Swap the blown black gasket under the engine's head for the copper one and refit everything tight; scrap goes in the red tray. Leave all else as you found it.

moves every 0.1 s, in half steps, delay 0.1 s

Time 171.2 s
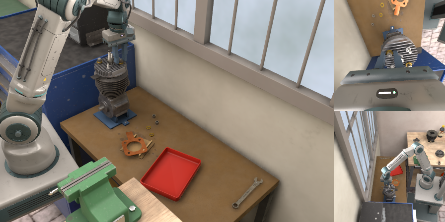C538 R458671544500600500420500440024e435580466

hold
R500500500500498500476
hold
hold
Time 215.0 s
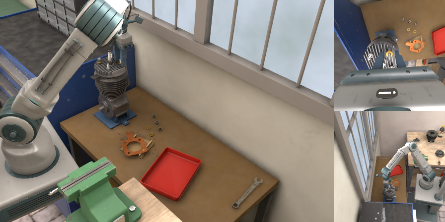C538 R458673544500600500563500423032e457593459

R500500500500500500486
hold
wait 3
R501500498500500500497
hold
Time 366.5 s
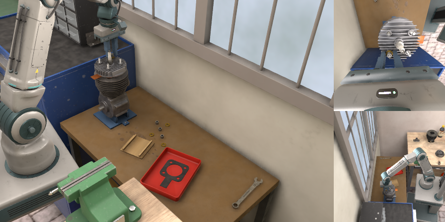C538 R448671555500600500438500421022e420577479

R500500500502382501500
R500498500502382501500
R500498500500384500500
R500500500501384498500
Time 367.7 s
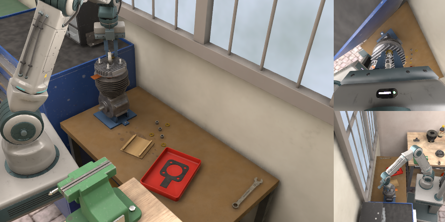C538 R448671555500600500597500525022e433581474

R501500498500384500500
R500500500501382498500
R500500500503382499500
R501500498502384501500e547526488
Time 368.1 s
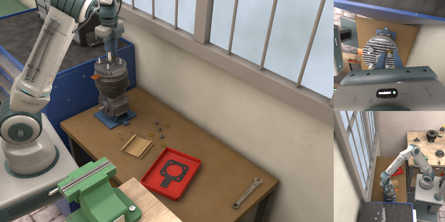C538 R448671555500600500556500583022e441584472

R501500498500384500500
R500500500500382500500
R498500499501382498500
R500500500502392501500e548538493
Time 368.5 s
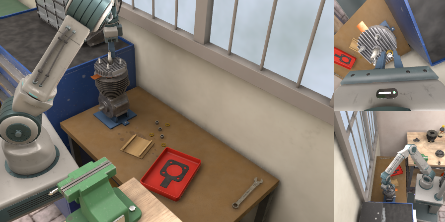C538 R448671555500600500467500595022e450590470

R500500500500430500500
R502500501500472500500
hold
R498500499500500500478
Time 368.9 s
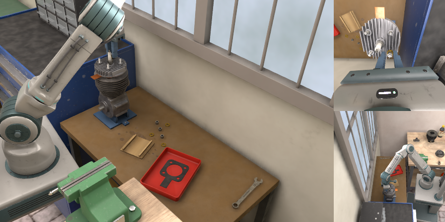C538 R448671555500600500425500566022e457595469

hold
R500500500
hold
hold
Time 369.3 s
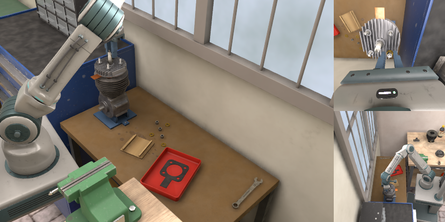C538 R448671555500600500425501566022e457595469

hold
hold
hold
R501500498500546500500
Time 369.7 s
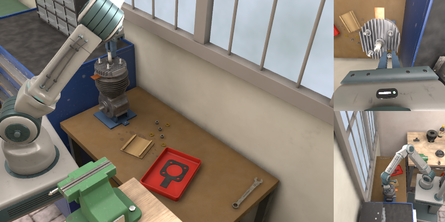C538 R448671555500600500425500566012e457595469

R500500500500592500500
R500500500500616500500e455464506
R501500498500618500500
R501500498498618499500
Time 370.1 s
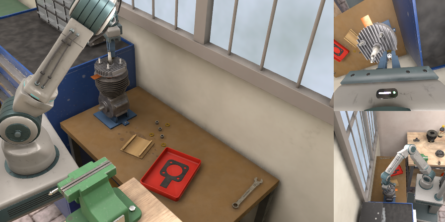C538 R448671555500600500456500590012e451590470

R501500498497618501500
R501500498497616501500
R501500498497616501500
R501502498497618501500e464484510
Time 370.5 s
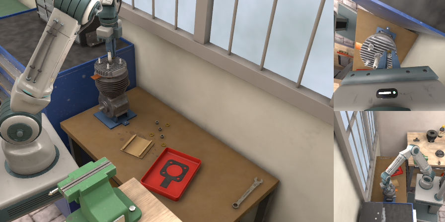C538 R448671555500600500546500589012e441584472

R501502498497618501500
R501502498497618501500
R501502498497618501500
R501502498497616501500
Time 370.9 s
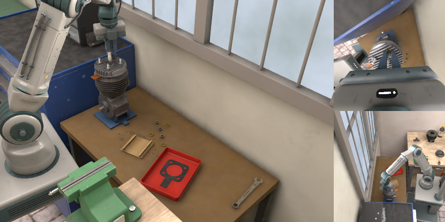C538 R448671555500600501597500526012e433581474

R501502498497616501500
R501502498497618501500e482496508
R501502498499618502500
R501502498499616502500
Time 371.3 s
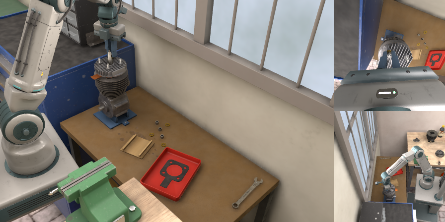C538 R448671555501600500585500447012e427579476

R499502497499616502500
R499502497499618502500
R498502499499618504500
R498502499499616504500
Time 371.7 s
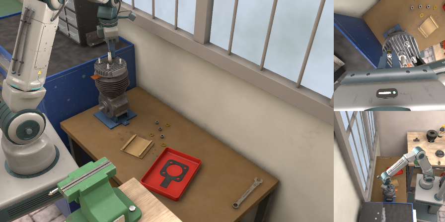C538 R448671555501600500518500402012e423578477

R500502500499616502500
R500502500499618502500
R500502500499618502500
R500502500499616502500
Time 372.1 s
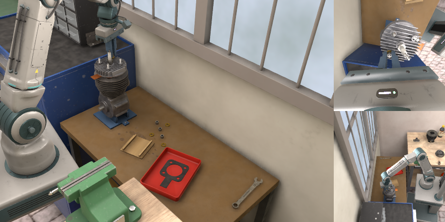C538 R448671555500600500440500420012e419577479

R500502500499608502500e494500504
R500502500499572502500
R500500500500496500500
hold
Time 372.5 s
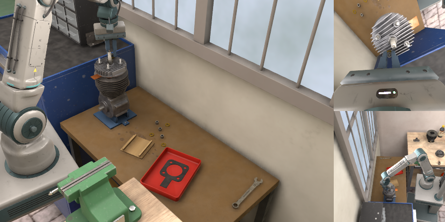C538 R448671555500600500403500474012e417577480

hold
hold
hold
R501500503500512500500
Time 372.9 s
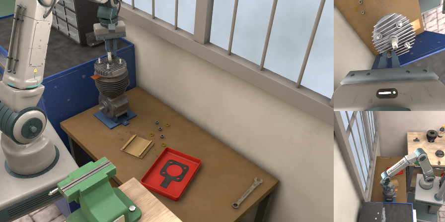C538 R448671555500600500406500467012e417577480

R501500503500528500500
R501502503500542500500
R501502503500546500500
R501502503500534500500
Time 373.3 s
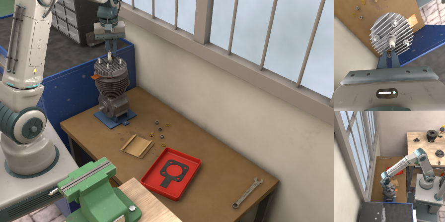C538 R448671555500600500401500484012e417577480

hold
hold
hold
R500500500500500500500
hold
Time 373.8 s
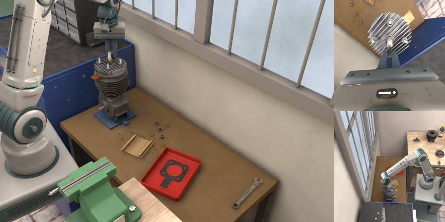C538 R448671555500600500400500494012e416577480

hold
hold
R500500500500500500512
hold
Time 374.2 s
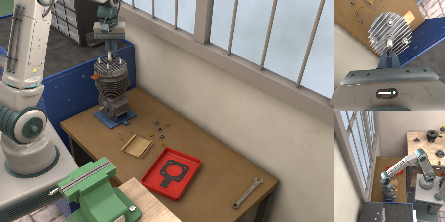C538 R448671555500600500400500493015e416577480

hold
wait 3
R502484501500504500500
R502464501502502501500
R505438498502492501500
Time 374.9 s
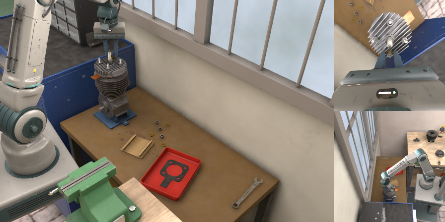C538 R448670555500600500400500494024e416577480

R514424486500478500508
R537440461500472500500
R562470434500468500500
R577496418500468500500
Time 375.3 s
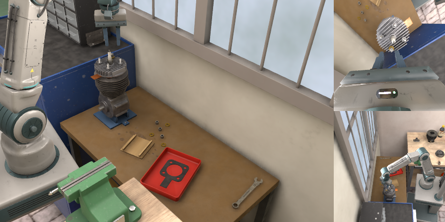C538 R451657552500600501402500482032e414575475

R580510417500468500500
R576524420500466500500
R575536422500464500500
R571550427500462500500
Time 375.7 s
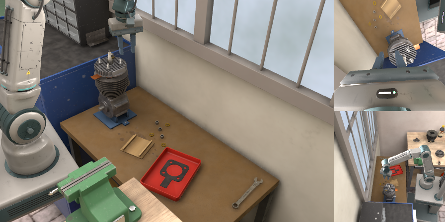C538 R467658535500600501408500460032e415573468

R565564433501462498500
R557578443499460497500
R547590450499460497500
R536600463500462500500
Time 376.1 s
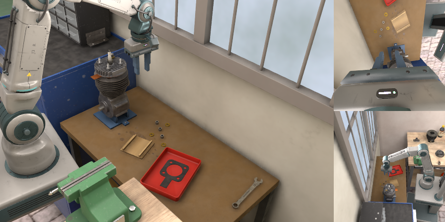C538 R480671521500600501422500437032e421575467

R526606472500464500500
R518610481500466500500
R511612487501468498500e564534518
R504614495501470498500e565540521
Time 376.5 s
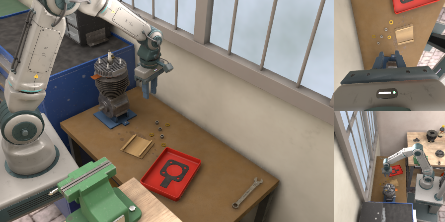C538 R486692515499600500441500419032e433580470

R501612498501470498500
R499614502500470500500
R500610500500472500500
R500596500500478500500
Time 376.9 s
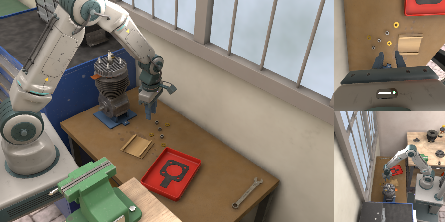C538 R487716514500600500460500408032e446589476

R500576500501484498500
R500550500501490498500
R499528497
R501510498
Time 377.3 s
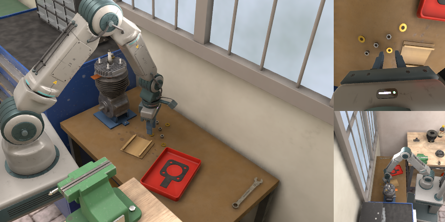C538 R487732514500600500472500404032e455598481

R500504500
hold
hold
hold
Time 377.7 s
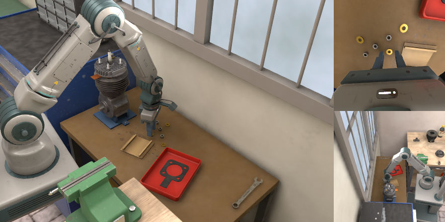C538 R487734514500600500473500404032e455599482

hold
R500508500
R500518500
R500522500
R500518500
hold
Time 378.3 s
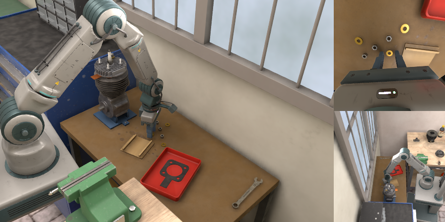C538 R487737514500600500473500404032e457601483

hold
R500502500500500500486
hold
hold
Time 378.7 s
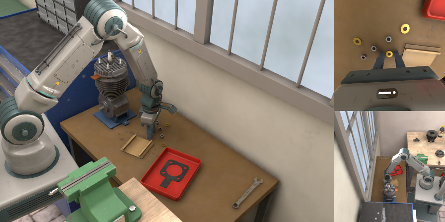C538 R487737514500600500473500404020e457601484

hold
R500502500500500500497
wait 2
R500486500
R500468500
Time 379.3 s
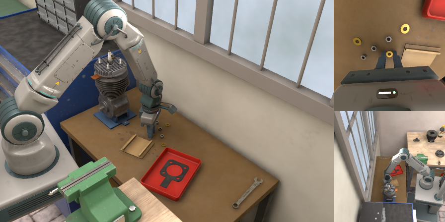C538 R487737514500600500473500404020e457601484

R500436500
R500414500
R500396500e454442454
R500390500e450444453
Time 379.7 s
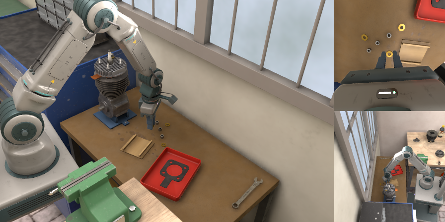C538 R487723514500600500473500404020e451594480

R500386500
R499386502
R497388501
R494388504
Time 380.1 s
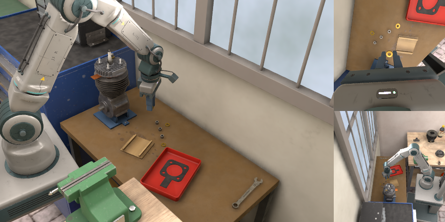C538 R487700514500600500472500404020e440583471

R486390508
R479390511
R467396517
R457400522500496500500
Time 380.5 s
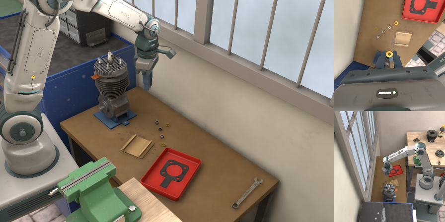C538 R484677516500600500472500404020e428576465

R449416527500480500500
R444432528500460500500
R438448532499440502500
R435458535499428502500
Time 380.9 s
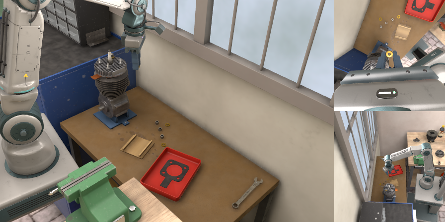C538 R473661521501600500491500400020e416572462

R429468539500420500500
R422478540500420500500
R415488542500420500500
R418502541500424500500
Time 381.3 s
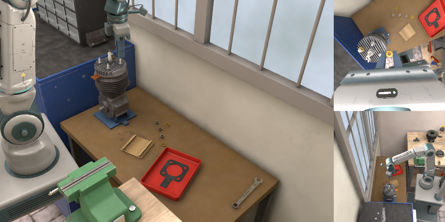C538 R460655528500600500538500408020e410571461

R441532531502446501500
R466558517500474500500
R487558506
R497542503
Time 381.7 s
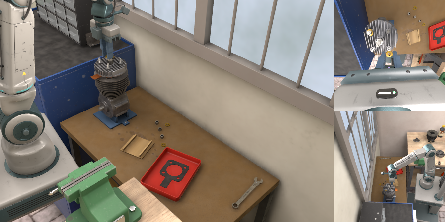C538 R447662535500600500571499430020e408571462

R500522500502500501500
R500510500
hold
R500500500
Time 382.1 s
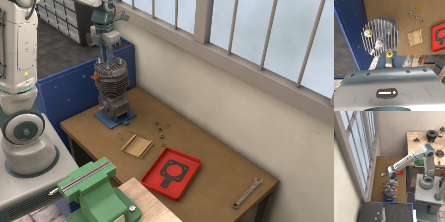C538 R447667535500600500571500430020e410571464

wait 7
R501502498
R501504498
R501506498
R501508498
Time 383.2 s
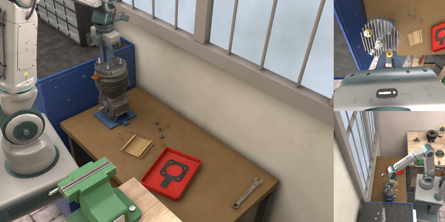C538 R447667535500600500571500430020e410571464

R501510498
R500512500
R500512500
R500512500
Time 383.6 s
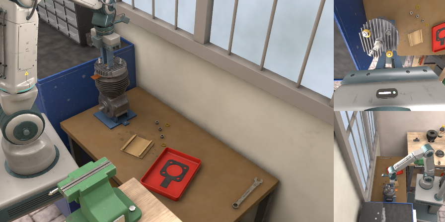C538 R447669535500600500571500430020e411572464

R500512500
R500512500
R500512500
R500512500
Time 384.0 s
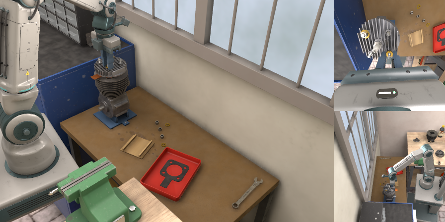C538 R447672535500600500571500430020e412572465

R500508500
R500500500
hold
hold
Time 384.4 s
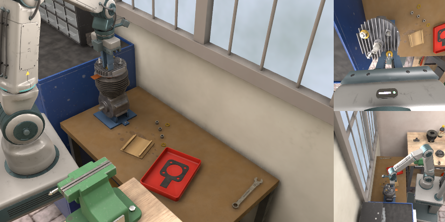C538 R447672535500600500571500430020e412572465

hold
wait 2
R500500500500500500510
hold
hold
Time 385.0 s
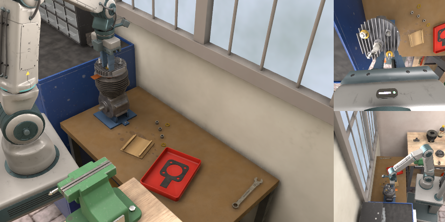C538 R447672535500600500571500430030e412572465

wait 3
R500484500
R500468500500498500500
R500444500500492500500
R503430499500482500500
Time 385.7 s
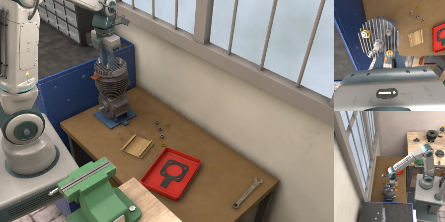C538 R447669535500600500571500430030e411572464

R518422498500472500500
R537426497500466500496
R568450496500464500500
R590476494500464500500
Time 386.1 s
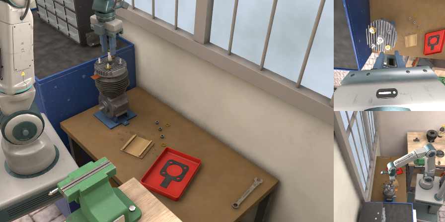C538 R450654534500600500582500443028e408571461

R605494494500464500500
R610498493500464500500
R612500494500464500500
R608506493501464498500
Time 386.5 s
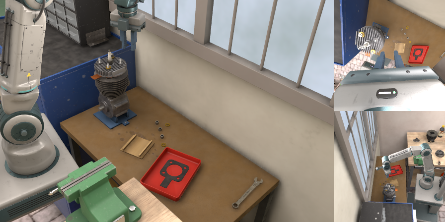C538 R468651533500600500593500463026e419573465

R595522494501464498500
R575542495501464498500
R546572498500464500500
R520594499501464498500
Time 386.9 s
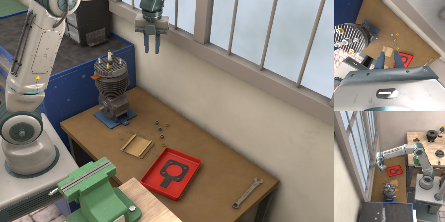C538 R490655532500600500600500491026e432579468

R504606500501464498500
R498608499501464498500
R501610498500466500500
R500610500500466500500e548532508
